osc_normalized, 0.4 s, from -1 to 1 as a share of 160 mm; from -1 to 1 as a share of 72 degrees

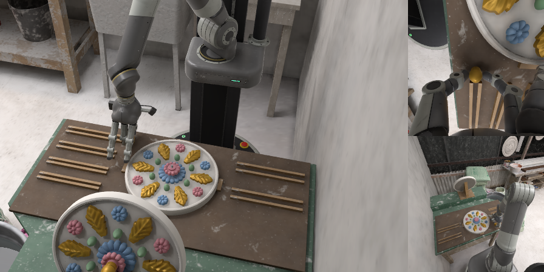R 392 -260 812, 0 0 -100, 100 -5 0, 28, tips 0 -27 176, 30 124 157, 0 24 178, -30 124 157. Camera 1484 138 1959, -70 -8 -70, -16 99 4

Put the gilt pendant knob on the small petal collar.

[0.000, 0.000, 0.000, 0.000, 0.000, 0.000, 0.87, 0.000, 0.042, -0.017, 0.000, -0.038, 0.035, 0.000, -0.069, -0.029, 0.000, -0.036, 0.034]
